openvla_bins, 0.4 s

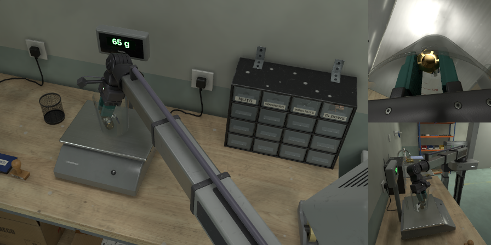R -267 -44 1454, -33 78 54, -39 -63 67, 26. Base. Camera 1166, 2 -73 -69

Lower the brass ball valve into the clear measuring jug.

128 129 128 128 128 128 110 128 128 128
